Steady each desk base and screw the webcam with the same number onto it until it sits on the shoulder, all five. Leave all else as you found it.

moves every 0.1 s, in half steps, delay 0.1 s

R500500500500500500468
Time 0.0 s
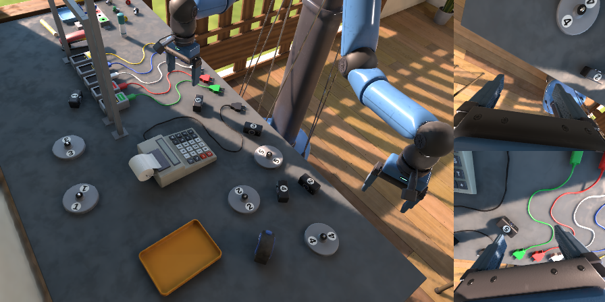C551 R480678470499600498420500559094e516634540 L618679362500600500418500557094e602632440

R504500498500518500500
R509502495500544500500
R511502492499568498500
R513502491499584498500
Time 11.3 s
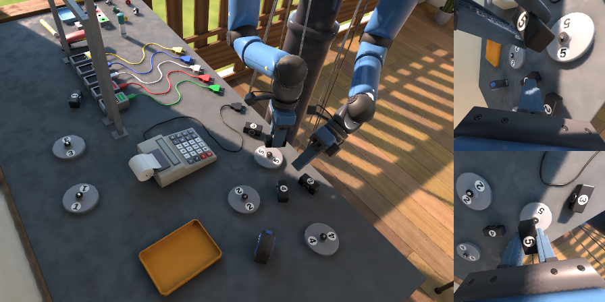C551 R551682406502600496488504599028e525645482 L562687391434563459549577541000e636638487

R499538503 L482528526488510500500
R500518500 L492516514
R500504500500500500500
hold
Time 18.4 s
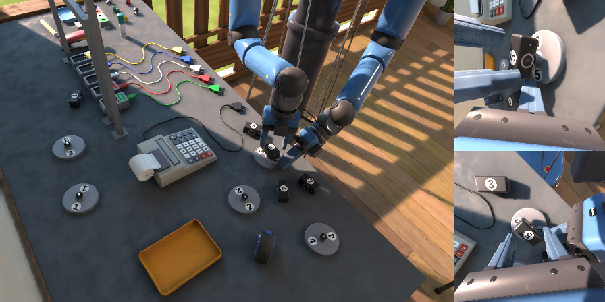C551 R551686408500600500599500516054e525645482 L557697397431559458550581531000e640638485

R499502498500384500500
R499502498500384500500
R498502496500384500500
R498500496500384500500
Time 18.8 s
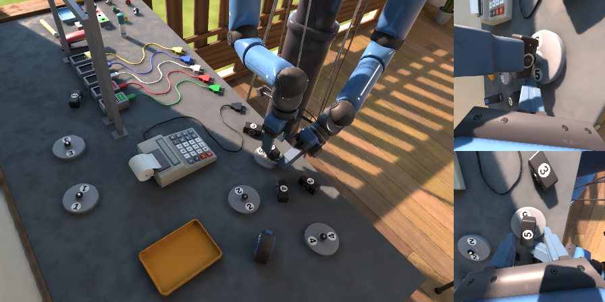C551 R551686408500600500549500587054e525645482 L557697397431559458550581531000e640638485

R498500496500384500500
R498500496500384500500
R498502496500384500500
R497502499500384500500
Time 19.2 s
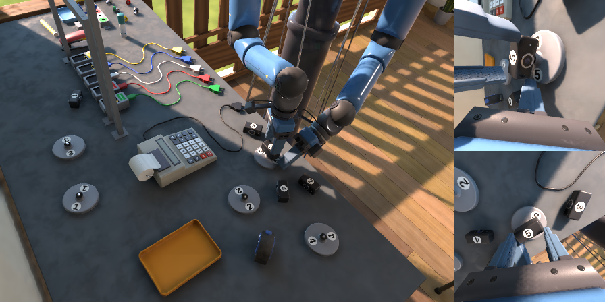C551 R550686408500600500462500593054e525645482 L557697397431559458550581531000e640638485

R497502499500384500500
R498502496500384500500
R498504496500384500500
R498512496500396500500
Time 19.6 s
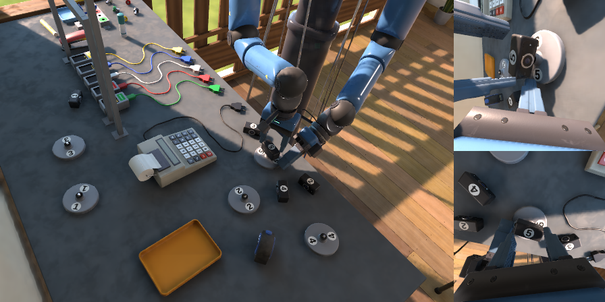C551 R550686408500600500404500528054e525645482 L557697397431559458550581531000e640638485

R498530496500438500500
R499540498500480500460
R499526498500498500460
R498508496500500500460
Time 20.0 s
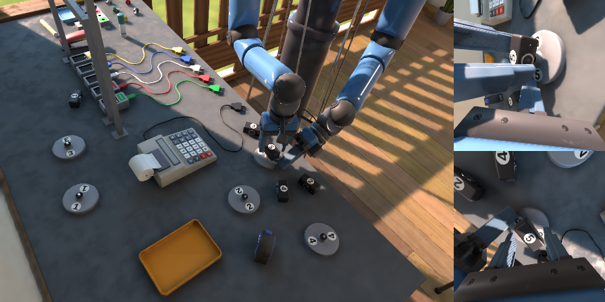C551 R550692408500600500401500489054e525645483 L557697397431559458550581531000e640638485

hold
R501500497502500499460
R501500497
hold
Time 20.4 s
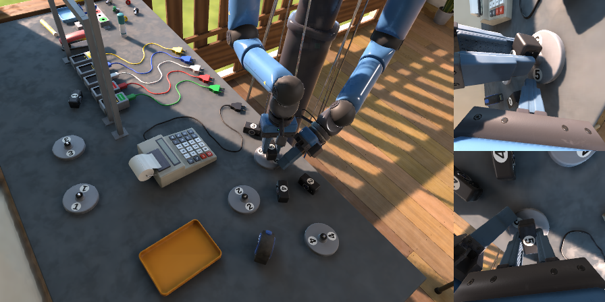C551 R550692408500600500401500489028e525645483 L557697397431559458550581531000e640638485

hold
R502500499500550500500
R503500501500600500500
R503500501502616499500
R502500499502618499500
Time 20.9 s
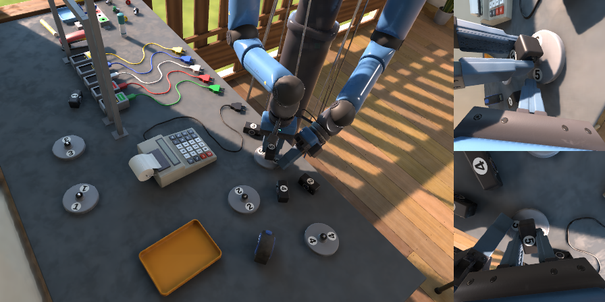C551 R550692408500600500407500537028e525645483 L557697397431559458550581532000e640638485

R502500499500618500500
R502500499500618500500
R502500499502616499500
R501500497502616499500
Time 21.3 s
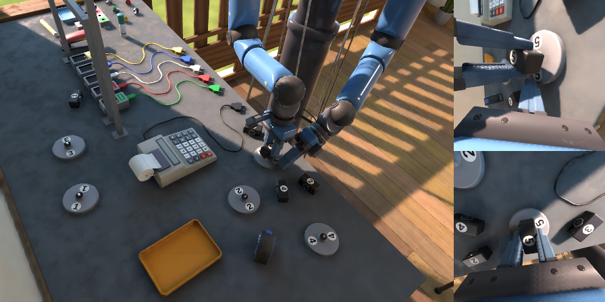C551 R551692408500600500472500596028e525645483 L557697397431559458550581531000e640638485

R501500497500618500500
R501500497500618500500
R499500498500616500500
R499500498499616498500
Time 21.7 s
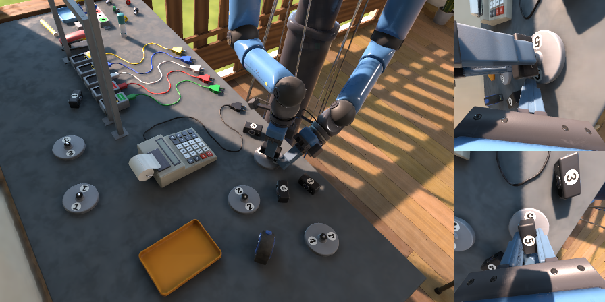C551 R551692408499600500557500582028e525645482 L557697397431559458550581531000e640638485

R499500498500618500500
R499500498500618500500
R497500499500618500500
R497500499500618500500
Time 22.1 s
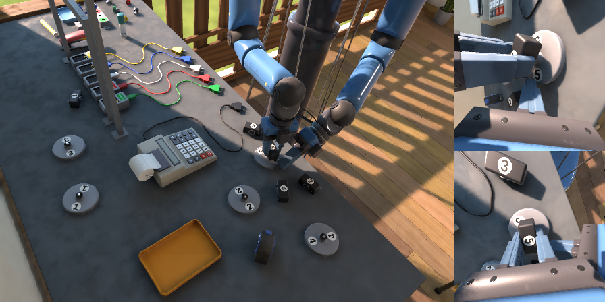C551 R550692407500600500600500506028e525645482 L557697397431559458550581531000e640638485

R498500501500616500500
R498500501500616500500
R498500501500618500500
R498500501500618500500
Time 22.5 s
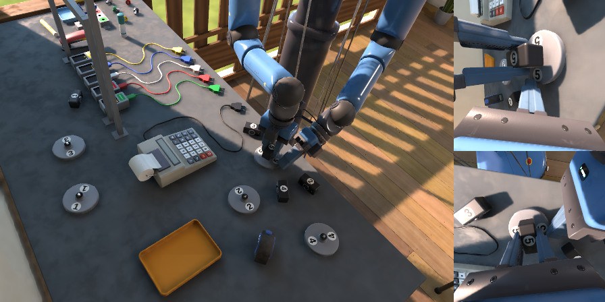C551 R550692408500600500567500426028e525645482 L557697397431559458550581531000e640638485

R499500503500616500500
R499500503500616500500
R501500502500618500500
R501500502500618500500
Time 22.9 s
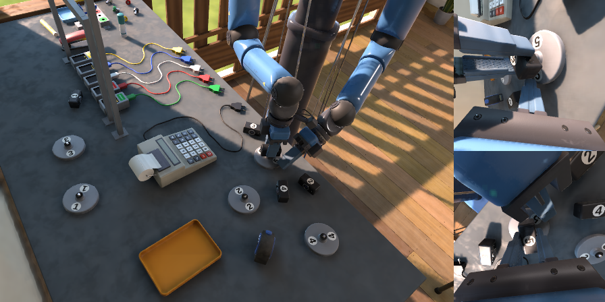C551 R550692408500600500483500401028e525645483 L557697397431559458550581531000e640638485

R501500502500616500500
R501500502501608502500
R501500502501568502500
R500500500
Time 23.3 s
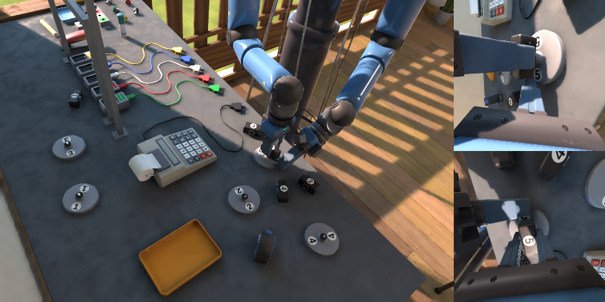C551 R550692408500600500416500445028e525645483 L557697397431559458550581531000e640638485

hold
R500500500500500500500
R500500500500500500526
hold
hold
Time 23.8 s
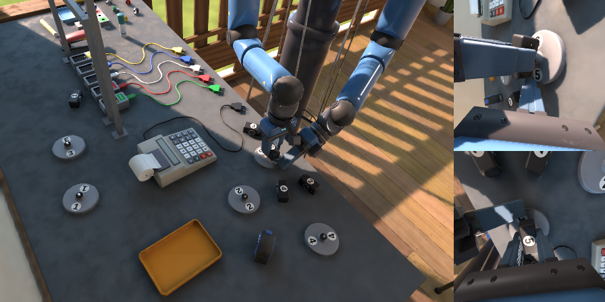C551 R550693408500600500414500449028e525645483 L557697397431559458550581531000e640638485

hold
hold
R498500496
R498496496500492500500
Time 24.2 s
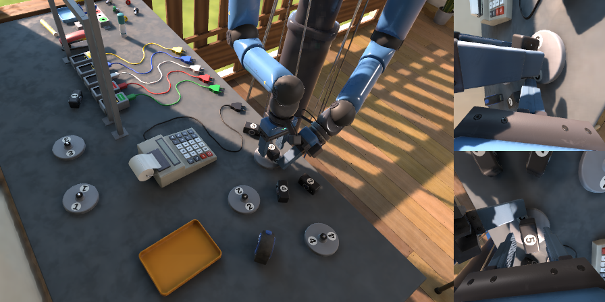C551 R550692409500600500414500449054e525645483 L557697397431559458550581531000e640638485

R500476496500450500500
R502460495502406499500
R501472493502388499500
R499492494500384500500
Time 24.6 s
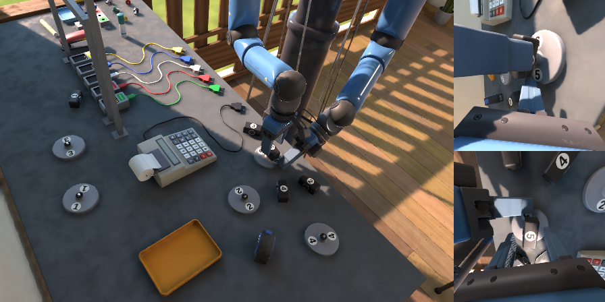C551 R551686408500600500448500414054e525645482 L557697397431559458550581531000e640638485

R498500496500384500500
R499500498500384500500
R499502498500384500500
R499502498500384500500
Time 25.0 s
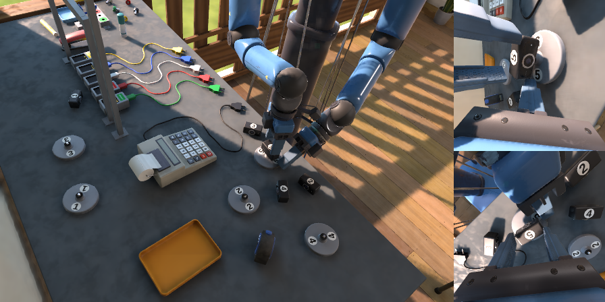C551 R550686408500600500535500406054e525645482 L557697397431559458550581531000e640638485

R498502496501384502500
R498500496501384502500
R501500497502384499500
R501502497502384499500
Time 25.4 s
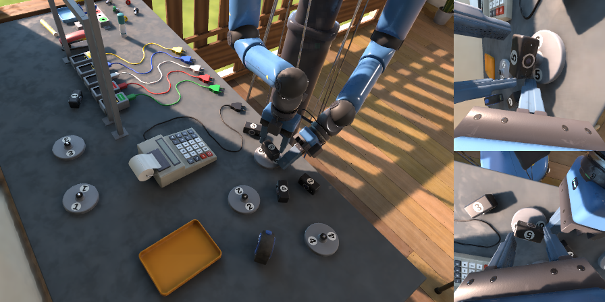C551 R550686408500600500595500469054e525645482 L557697397431559458550581531000e640638485

R498502496500384500500
R498500496500384500500
R499500498500384500500
R499502498500384500500
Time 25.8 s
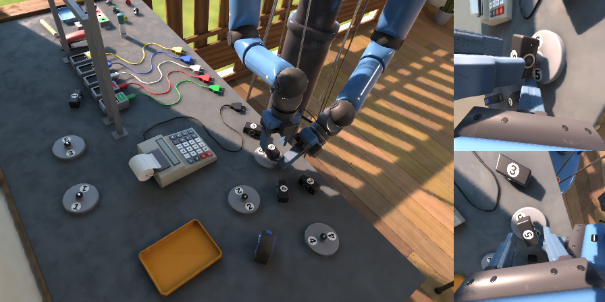C551 R551686408500600500583500555054e525645482 L557697397431559458550581531000e640638485

R498502496500382500500
R498500496500384500500
R498500496500384500500
R497502499501384502500
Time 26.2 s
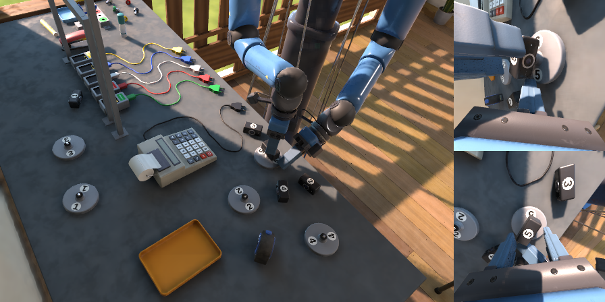C551 R551686408500600500509500600054e525645482 L557697397431559458550581531000e640638485

R497502499501384502500
R498502496502384499500
R498502496502384499500
R498502496500384500500
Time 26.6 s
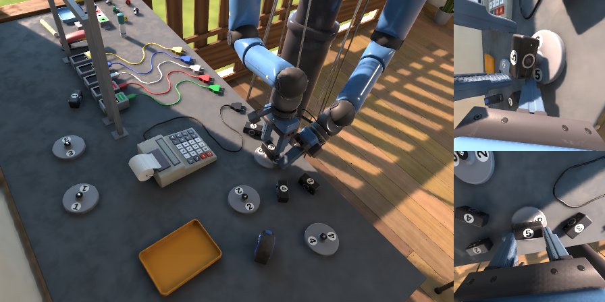C551 R550686408500600500427500569054e525645482 L557697397431559458550581531000e640638485

R498504496500384500500
R500510496500392500500
R500526496500432500500
R499540498500478500460
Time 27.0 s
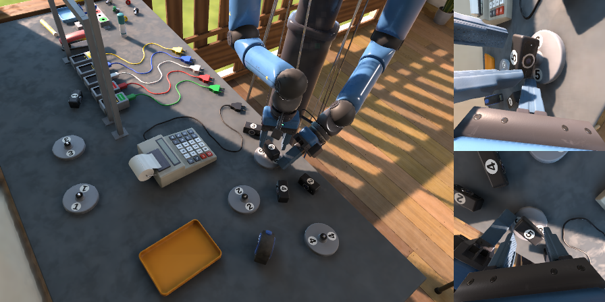C551 R550688408499600500400499494054e525645482 L557697397431559458550581531000e640638485

R497528499499498498460
R498510496499500498460
R498502496502500499460
R503502496502500499462
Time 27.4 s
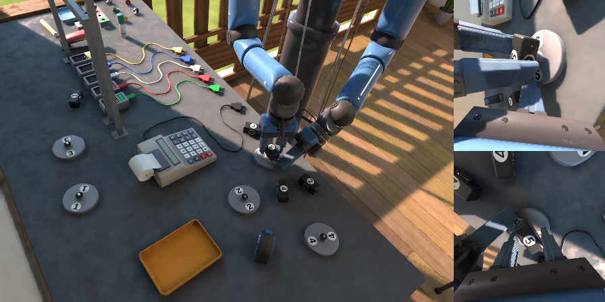C551 R550692408500600500401500489033e525645483 L557697398431559458550581531000e640638485

hold
hold
hold
R501500497500550500500
R502500499500602500500
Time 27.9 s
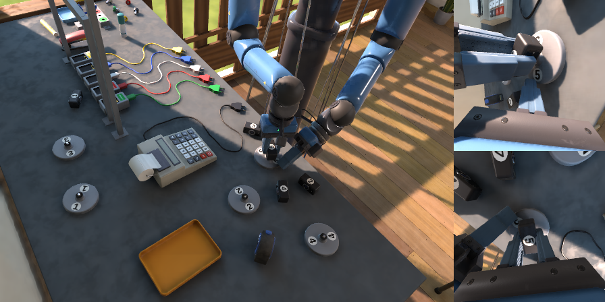C551 R550692409500600500400500495028e525645483 L557697398431559458550581531000e640638485

R502500499500616500500
R502500499500616500500
R502500499500616500500
R501500497500616500500
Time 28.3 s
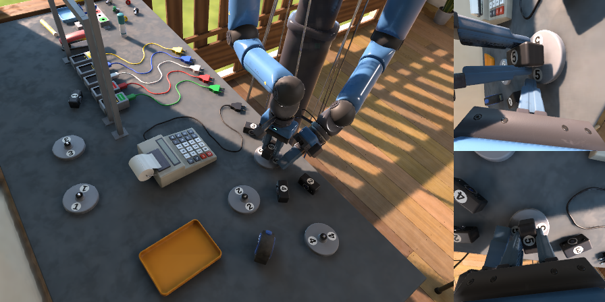C551 R551693408500600500442500581028e525645483 L557697398431559458550581532000e640638485

R501500497500616500500
R501500497500616500500
R501500497500616500500
R499500498500616500500
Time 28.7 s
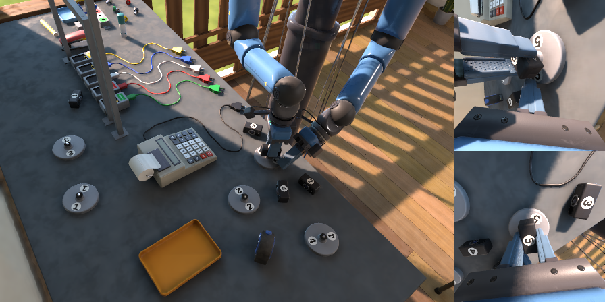C551 R551693408500600500517500599028e525645483 L557697398431559458550581532000e640638485

R499500498500616500500
R499500498500616500500
R499500498500616500500
R497500499500616500500
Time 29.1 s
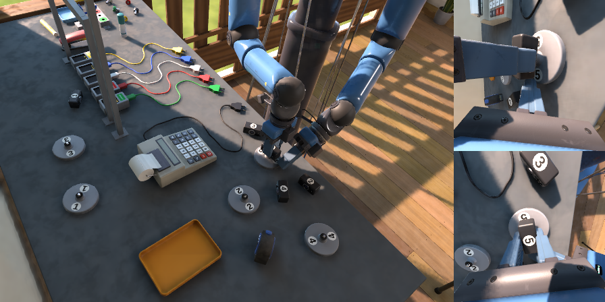C551 R551693408500600500587500549028e525645482 L557697398431559458550581532000e640638485

R497500499500616500500
R498500501500616500500
R498500501500616500500
R498500501500618500500
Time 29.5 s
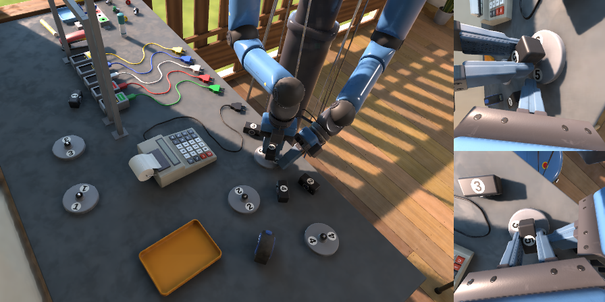C551 R550693408500600500588500452028e525645482 L557697398431559458550581532000e640638485

R498500501500618500500
R498500501500616500500
R499500503500616500500
R501500502500616500500
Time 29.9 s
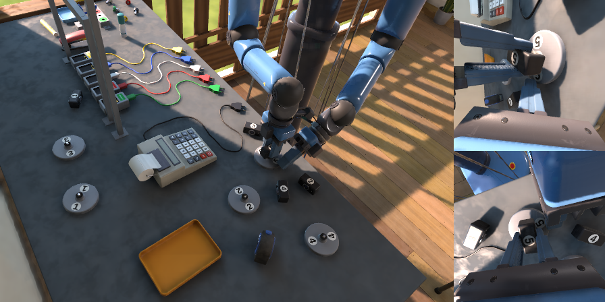C551 R550693408500600500527500404028e525645483 L557697398431559458550581531000e640638485

R501500502500616500500
R501500502500616500500
R501500502500616500500
R501500502500608500500
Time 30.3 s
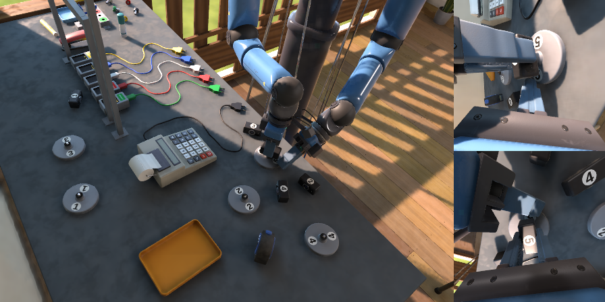C551 R550693408500600500441500419028e525645483 L557697398431559458550581531000e640638485

R502500499500566500500
R502500499500522500500
hold
hold
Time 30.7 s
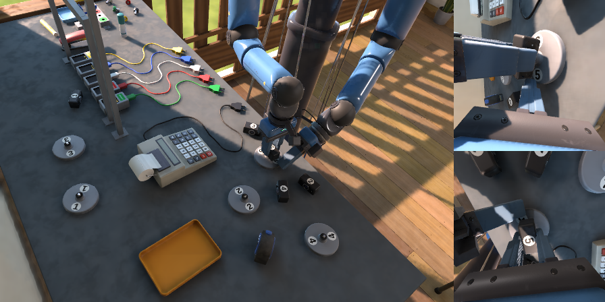C551 R550693408500600500414500450028e525645483 L557697398431559458550581531000e640638485

R499500498500500500500
hold
hold
hold
R499500498500500500500
hold
hold
hold
R499500498500500500526
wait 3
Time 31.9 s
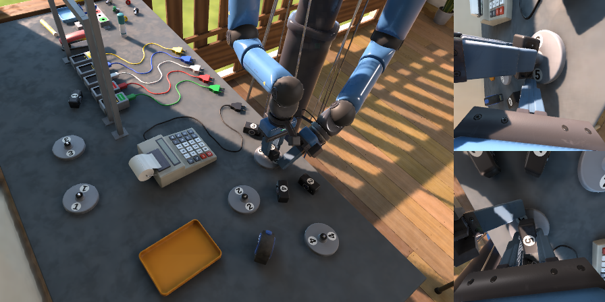C551 R550693409500600500414500450043e525645483 L557697398431559458550581531000e640638485

R498502496
hold
hold
R500486496500470500500
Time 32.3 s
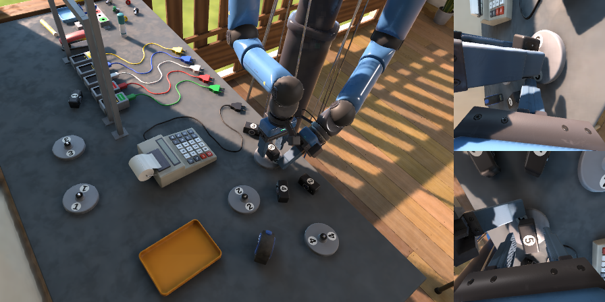C551 R550693409500600500414500450054e525645483 L557697398431559458550581531000e640638485

R503464496500426500500
R503462496502398499500
R500482496502388499500
R500498496500386500500
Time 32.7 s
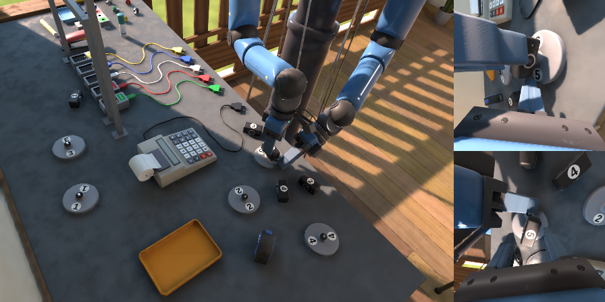C551 R550686408500600500467500406054e525645482 L557697398431559458550581531000e640638485

R498502496500384500500
R499500498500384500500
R501500497500384500500
R501502497501384502500
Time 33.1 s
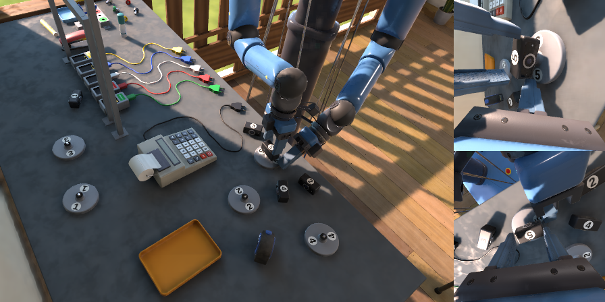C551 R551686408500600500553500415054e525645482 L557697398431559458550581531000e640638485

R498502496501384502500
R498500496502384499500
R498500496502384499500
R498502496500384500500
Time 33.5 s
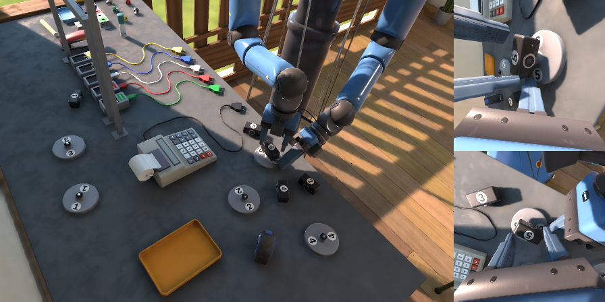C551 R551686408500600500599500489054e525645482 L557697398431559458550581531000e640638485

R499502498500382500500
R499502498500384500500
R499500498500384500500
R498500496500384500500
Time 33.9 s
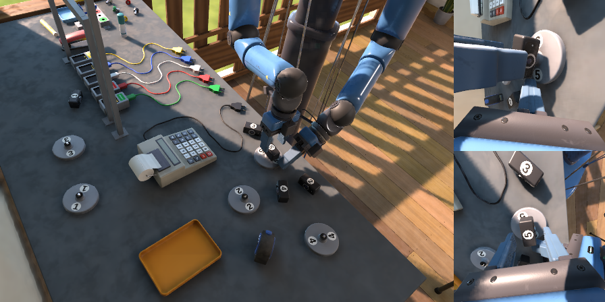C551 R551686409500600500571500571054e525645482 L557697398431559458550581531000e640638485

R498502496502384499500
R498502496501384502500
R498500496500384500500
R499500498500384500500
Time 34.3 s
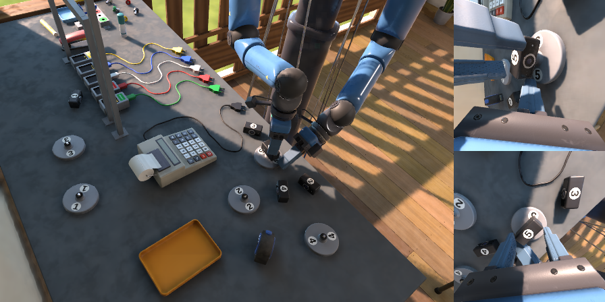C551 R550686408500600500488500599054e525645482 L557697398431559458550581531000e640638485

R498502496500384500500
R498502496500382500500
R498502496500384500500
R498504496500384500500
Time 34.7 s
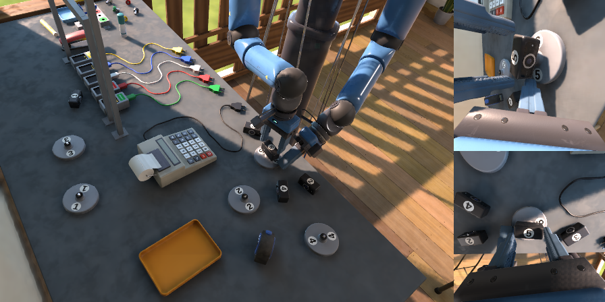C551 R550686408500600500415500553054e525645482 L557697398431559458550581531000e640638485

R498506496502384499500
R498516496502406499500
R498534496500454500500
R499538498500488500460
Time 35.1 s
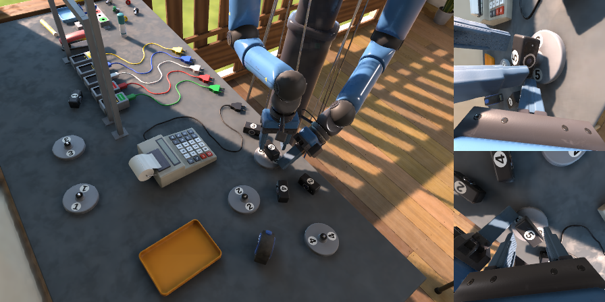C551 R550692408500600500401500490054e525645482 L557697398431559458550581531000e640638485

R499520498500498500460
R499506498500500500460
hold
hold
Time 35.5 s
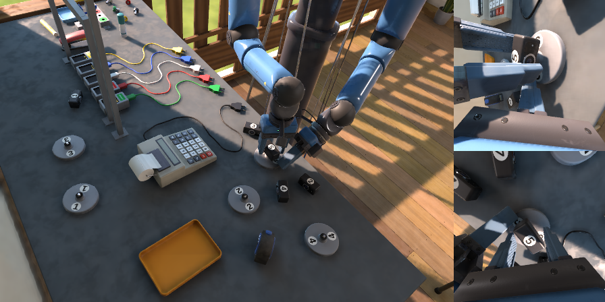C551 R550693409500600500401500489033e525645483 L557697398431559458550581531000e640638485

R500500496500502500461
hold
hold
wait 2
R501500497500514500500
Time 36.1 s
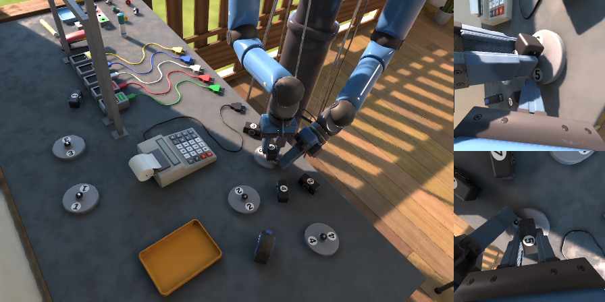C551 R550693409500600500401500490028e525645483 L557697398431559458550581531000e640638485

R502500499500534500500
R502500499500562500500
R502500499500588500500
R502500499500598500500
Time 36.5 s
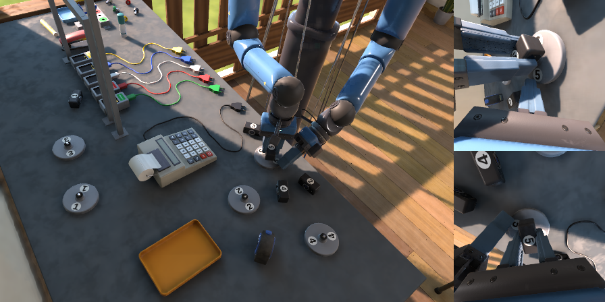C551 R550693409500600500403500526028e525645483 L557697398431559458550581532000e640638485

R504500498500598500500
R504500498500598500500
R501500497500598500500
R501500497500598500500
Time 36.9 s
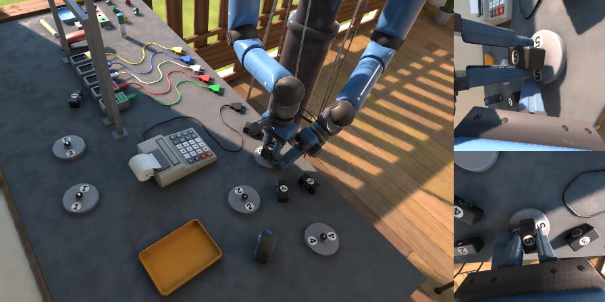C551 R551693409500600500447500585028e525645483 L557697398431559458550581532000e640638485

R501500497500598500500
R501500497500598500500
R501500497500598500500
R501500497500598500500
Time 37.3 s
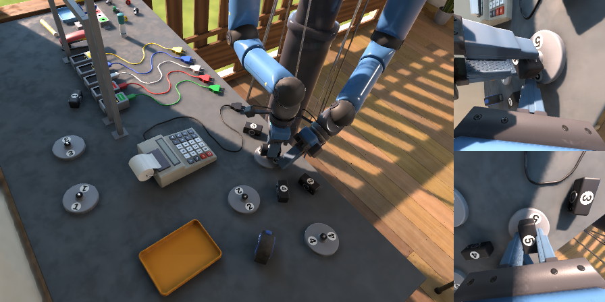C551 R551693408500600500529500596028e525645483 L557697398431559458550581532000e640638485

R499500498500600500500
R499500498500600500500
R499500498500598500500
R499500498500598500500
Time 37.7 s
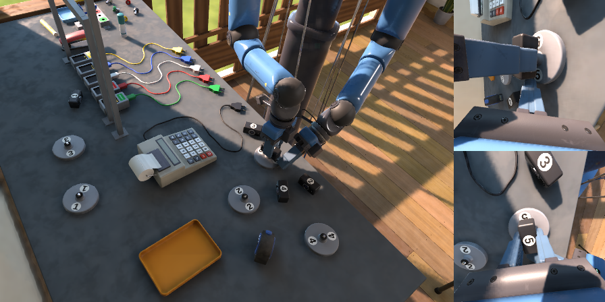C551 R551693408500600500582500557028e525645482 L557697398431559458550581532000e640638485

R497500499500598500500
R497500499500598500500
R498500501500598500500
R498500501500598500500
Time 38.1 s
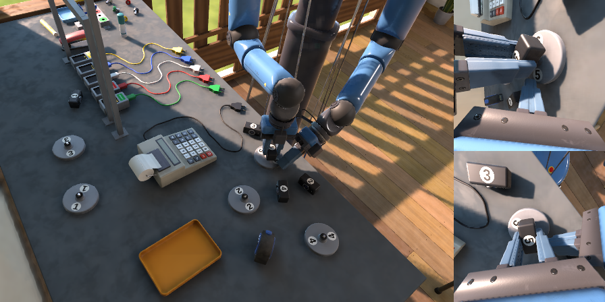C551 R550693407500600500599500485028e525645482 L557697398431559458550581532000e640638485

R498500501500598500500
R498500501500598500500
R498500501500596500500
R500500500500576500500
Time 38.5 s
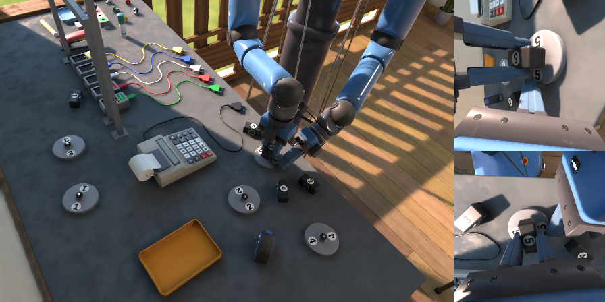C551 R550693408500600500561500421028e525645483 L557697398431559458550581531000e640638485

R500500500500556500500
R500500500500548500500
R500500500500546500500
R500500500500544500500
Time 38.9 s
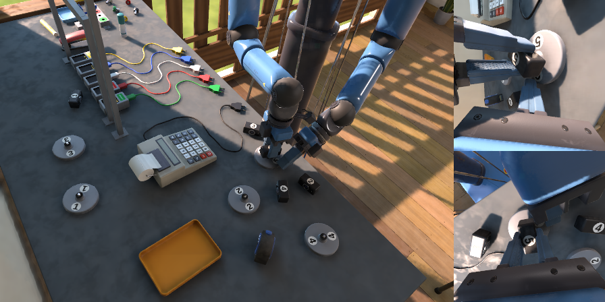C551 R550693408500600500522500402028e525645483 L557697398431559458550581531000e640638485

R500500500500542500500
R500500500500528500500
R498500496
R499500498500500500500 L499502498500500500500
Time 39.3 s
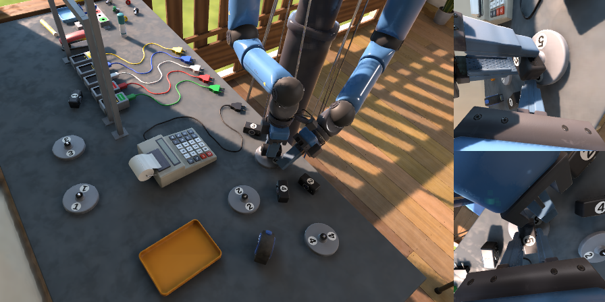C551 R550693408500600500499500400028e525645483 L557697397431559458550581531000e640638485

hold
hold
hold
hold
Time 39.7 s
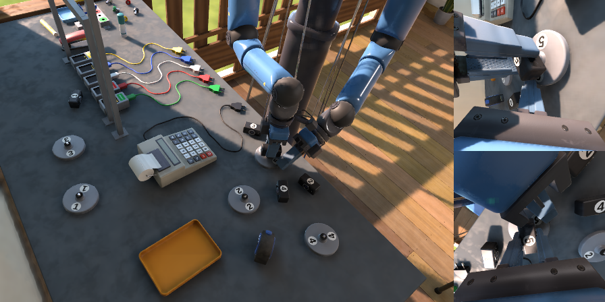C551 R550693408500600500499500400028e525645483 L557697397431558458549581531000e640638485

R499500498500500500515
hold
hold
hold
